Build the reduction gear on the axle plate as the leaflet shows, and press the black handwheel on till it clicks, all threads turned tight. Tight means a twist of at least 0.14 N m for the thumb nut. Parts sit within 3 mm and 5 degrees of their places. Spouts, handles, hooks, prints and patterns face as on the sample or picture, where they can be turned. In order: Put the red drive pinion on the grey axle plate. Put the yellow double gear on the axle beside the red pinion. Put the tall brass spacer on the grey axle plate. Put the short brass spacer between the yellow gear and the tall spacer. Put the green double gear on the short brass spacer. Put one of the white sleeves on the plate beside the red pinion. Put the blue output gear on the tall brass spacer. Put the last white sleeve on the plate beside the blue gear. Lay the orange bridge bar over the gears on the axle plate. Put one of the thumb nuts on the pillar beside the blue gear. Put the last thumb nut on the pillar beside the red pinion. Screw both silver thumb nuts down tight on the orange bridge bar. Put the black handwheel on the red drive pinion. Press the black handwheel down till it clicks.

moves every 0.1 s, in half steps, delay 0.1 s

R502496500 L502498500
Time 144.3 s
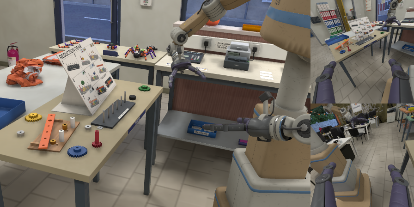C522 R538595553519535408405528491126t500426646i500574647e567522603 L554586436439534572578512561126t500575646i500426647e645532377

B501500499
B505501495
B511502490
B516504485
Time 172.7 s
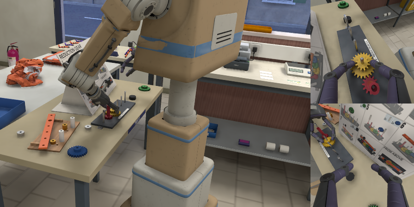C522 R466610618447577465446500584043t500470646i500530647e555540631 L459636555540572557582500442038t500528646i500474646e447565467

hold
Lt500499499
L500494498t500499500
L499484496
L495468495500496500500
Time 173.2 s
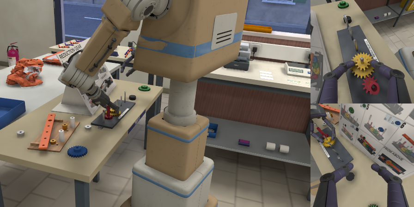C522 R466610618447577465446500584043t500470646i500530647e555540631 L459635555540572557582500442038t500528645i500473646e447565467

L487446486498490500500t500501500e484498466
L475430476496484501500t500496501i500503501e477494453
L457436457494480503500t500497500i500504500
L446452439494476503500t500497500i500503500
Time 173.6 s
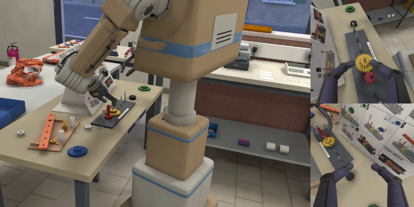C522 R466610618447577465446500584043t500470646i500530647e555540631 L455626553535573559586500448037t500527646i500473646e444565460

L437476426493476503500t500497499i500505499
L435496423492478501500t500499500i500499500
L432508421492478501500t500497499i500504499
L433510423493478503500t500501501i500499501
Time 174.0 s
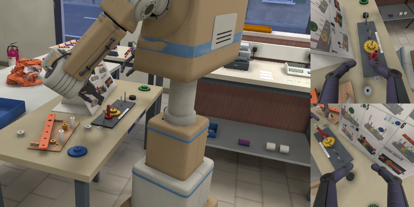C522 R466610617447577465446500584043t500470646i500530647e555540631 L440620537522577560594500466030t500523646i500477646e441564445

L432512421493478503500
L435512423492478501500
L440514428492478501500
L443518435492478501500
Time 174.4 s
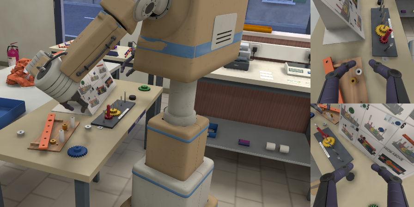C522 R466610617447577465446500584043t500470646i500530647e555540631 L427623523512580558598500479031t500524646i500477647e440561433

L459516457494484501500
L477514474496490501500
L490506490
hold
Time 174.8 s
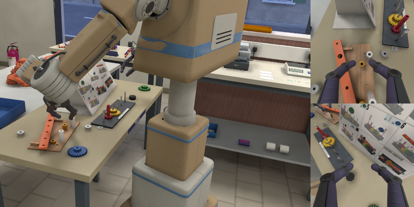C522 R466610617447577465446500584043t500470646i500530647e555540631 L417627512505583555600500492031t500524647i500477647e440559427

L502498500
hold
L502500500
L502508500
L502520502
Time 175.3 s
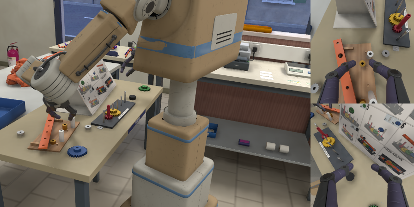C522 R466610617447577465446500584043t500470646i500530647e555540631 L417628513505583555600500492031t500524647i500477647e441559427

L504528501
L502532500
L502526500
L502520500
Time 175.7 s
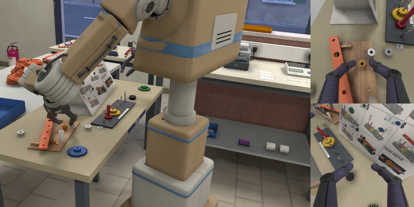C522 R466610617447577465446500584043t500470646i500530647e555540631 L417634513505583555600500492031t500524647i500477647e442561429

L502510498
hold
hold
Lt500494500i500506500
hold
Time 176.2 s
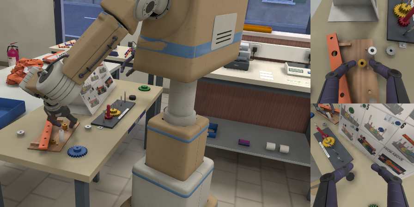C522 R466610617447577465446500584043t500470646i500530647e555540631 L417636513505583555600500492031t500524647i500477647e442562430

Lt500494500i500506500
Lt500494500i500506500
Lt500494500i500506500
Lt500496500i500503500
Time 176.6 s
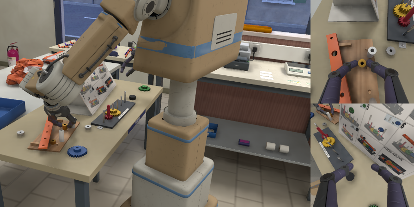C522 R466610617447577465446500584043t500470646i500530647e555540631 L417636513505583555600500492018t500517647i500483647e442562430

Lt500492496i500512495
Lt500484492i500524488
Lt500479489i500532482
hold
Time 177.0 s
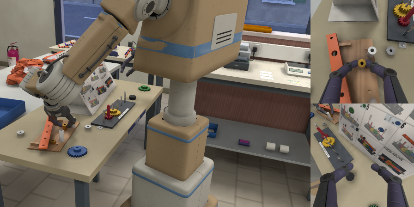C522 R466610617447577465446500584043t500470646i500530647e555540631 L417636513505583555600500492013t500515646i500485647e442562430

Lt500479490i500532483
Li500531483
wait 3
L502496500
hold
hold
L502496500
hold
hold
L502484500
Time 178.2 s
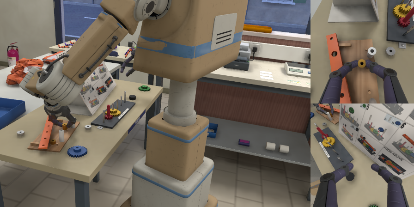C522 R466610617447577465446500584043t500470646i500530647e555540631 L417636513505583555600500492012t500514646i500485646e442562430

L502470500
L494450509
L488436525
L498436545
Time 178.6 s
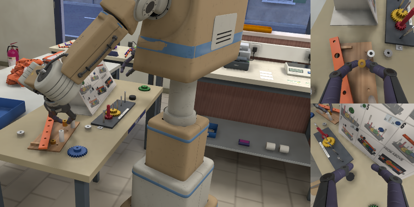C522 R466610617447577465446500584043t500470646i500530647e555540631 L417631514504583555600500492012t500514646i500485646e441561429

L513448557
L515464550500498500500
L511480535
L507490515
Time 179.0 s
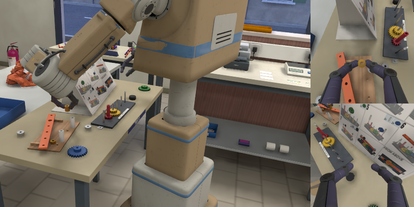C522 R466610618447577465446500584043t500470646i500530647e555540631 L418620525504583555600500493012t500514646i500485646e438560437

L503494504
L502496500502500500500
hold
hold
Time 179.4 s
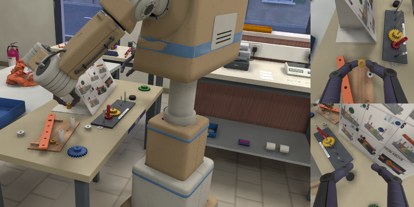C522 R466610617447577465446500584043t500470646i500530647e555540631 L418619527504583556600500493012t500514646i500485646e438560439

B499495502
B498487506
B497478511
B495468516
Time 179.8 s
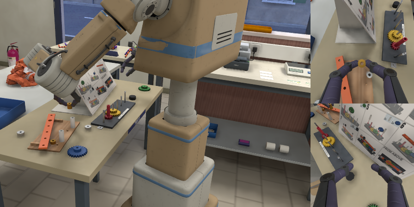C522 R466610618447577465445500584043t500470646i500530647e556540633 L419619527504583556600500493012t500514646i500485646e440560439

B494459520
B493453523
B492446526
B491442528
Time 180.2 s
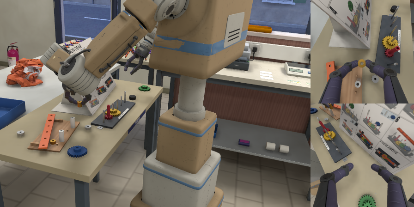C522 R471610627449577462440500580044t500470646i500530647e560540646 L429619534501583556600500499012t500514646i500485646e454560447

B491437531
B491435532
B491437531
L500498498 B491437531
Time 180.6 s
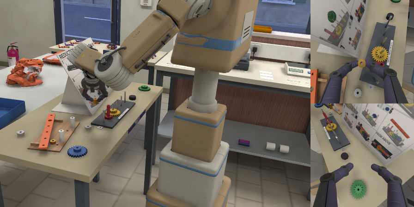C522 R478610642452577458434500575044t500470646i500530647e564540668 L444619545496583556600500508012t500514646i500485646e477560460

B491438531
B492443528
B492448525
B493455522
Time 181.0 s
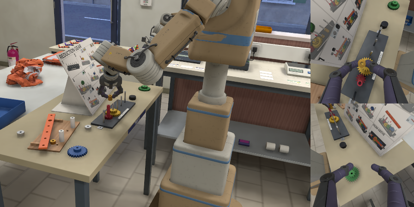C522 R483610657456577453427500568044t500470646i500530647e566540691 L458619557491583555599500517012t500514646i500485646e498560476

B494462519
B496470514
B497479510
B498489505
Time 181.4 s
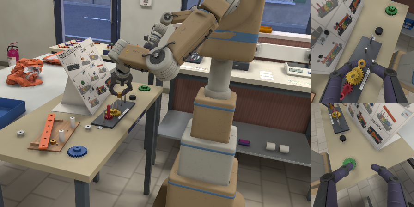C522 R485610667459577451423500564044t500470646i500530647e566540705 L466619566487583555597500523012t500514646i500485646e511560487

hold
hold
hold
hold
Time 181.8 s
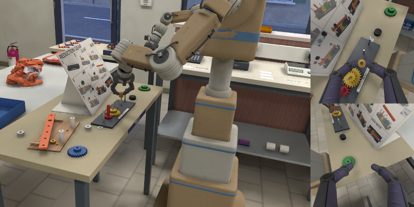C522 R485610668460577451423500563044t500470646i500530647e566540708 L467619567487583555597500523012t500514646i500485646e513560489

hold
L502496510
R502496498 L500496520
L497498537
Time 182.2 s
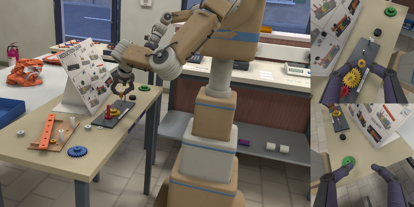C522 R486610668460577451423500564044t500470646i500530647e566540708 L467619568487583554597500523012t500514646i500485646e512560489

L497500547500498500500
L498500541
L499498529
L503498514
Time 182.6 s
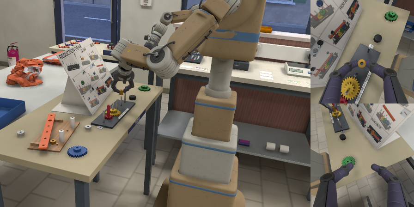C522 R485610668460577451423500564044t500470646i500530647e566540708 L466620577487583554597500524012t500514646i500485646e510561497

L503498504
hold
hold
hold
L502500498500500502500
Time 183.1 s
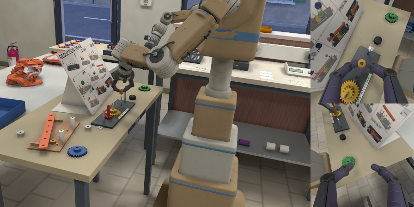C522 R485610668460577451423500564044t500470646i500530647e566540708 L466620579487583554597500524012t500514646i500485646e510561498

L504504497499500504500
L504510497
L502514498
L502514500
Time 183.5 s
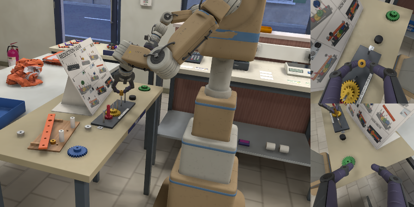C522 R485610668460577451423500564044t500470646i500530647e566540708 L466622579485583554597502524012t500514646i500485646e511562498

L502514500
hold
L502500498
Lt500480490i500532482
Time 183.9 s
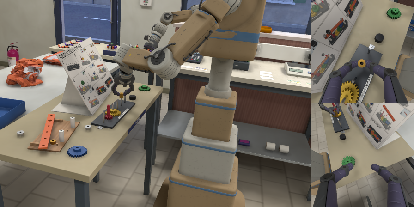C522 R485610668460577451423500564044t500470646i500530647e566540708 L466625579485583554597502524012t500514646i500485646e512563499

hold
L502500498
L502512498
L502524498
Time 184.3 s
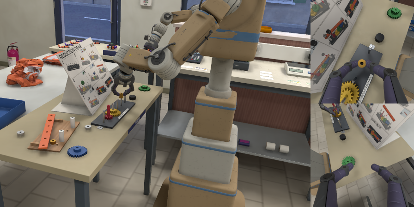C522 R485610668460577451423500564044t500470646i500530647e566540708 L466625579485583554597502524012t500514646i500485646e512563499

L502534498
L504538497
L504536497
L502526498t500485493i500525488
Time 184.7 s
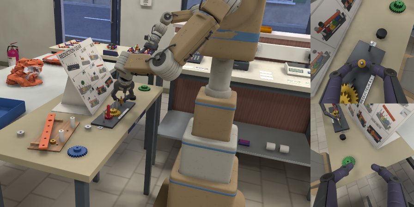C522 R485610668460577451423500564044t500470646i500530647e566540708 L466633579485583554597502524012t500514646i500485646e513564500

L502512498t500495498i500509497
Lt500501500i500499500
Lt500503500i500497500
Lt500505500i500495500
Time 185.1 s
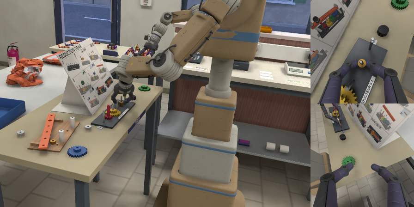C522 R485610668460577451423500564044t500470646i500530647e566540708 L466636579485583554597502524016t500516646i500484647e514565501

Lt500507500i500494500
hold
Lt500503500i500498500
hold
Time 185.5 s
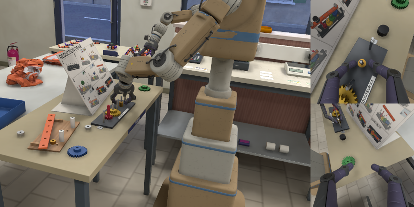C522 R485610668460577451423500564044t500470646i500530647e566540708 L466636579485583554597502524028t500523646i500478647e514565501

hold
L504482497500498500500
L502466491502494500500
L499448474502484500500
L494440458502474500500t500501500i500499500
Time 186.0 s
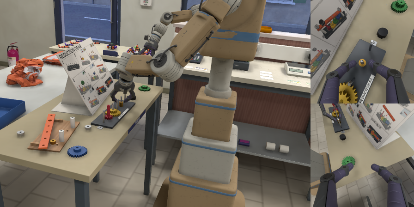C522 R485610668460577451423500564044t500470646i500530647e566540708 L466631577483583554596501528028t500523646i500478647e514565499

L481448442502466502500
L469464431502462502500e514492453
L459480422502462502500
L454490419502462502500
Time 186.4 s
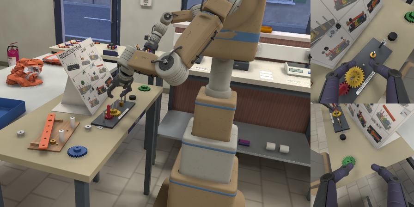C522 R486610668460577451423500564044t500470646i500530647e566540708 L461622565470582549586502551030t500524646i500477647e518564489

L452496417502462502500
L452498417502462502500
L452500415502462502500
L456502417502462502500
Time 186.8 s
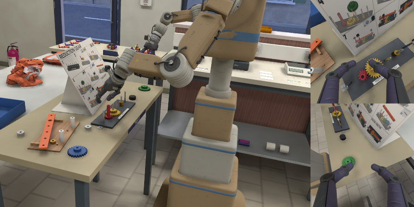C522 R485610668460577451423500564044t500470646i500530647e566540708 L450622547457581540569501572030t500524646i500477647e521563481

L454500415501460504500
L456500417501462504500e503492485
L456498415500462502500
L456498415500462502500
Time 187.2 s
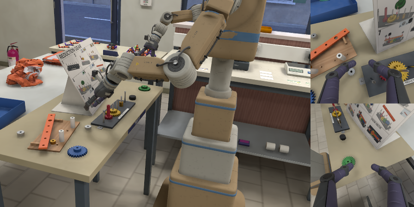C522 R485610668460577451423500564044t500470646i500530647e566540708 L439622529446580528546500589030t500524646i500477647e524562477

L456498419501462504500
L457500421501462504500
L456500419501460504500
L457500421501462504500
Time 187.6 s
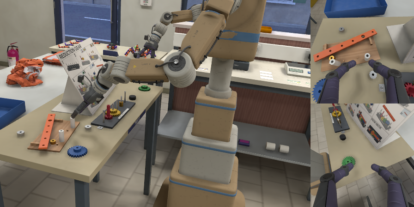C522 R485610668460577451423500564044t500470646i500530647e566540708 L429623511439579512520500598030t500524646i500477647e523561477

L457502423498462502500e476494515
L460508426498462502500e471492520
L465516431499462504500e471496528
L471524440499466504500e470498534
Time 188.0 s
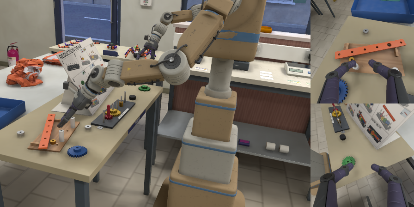C522 R485610668460577451423500564044t500470646i500530647e566540708 L419625495437578495492500600030t500524646i500477647e519560479

L482526457498474502500
L492520477498484502500
L498508490
L502500500
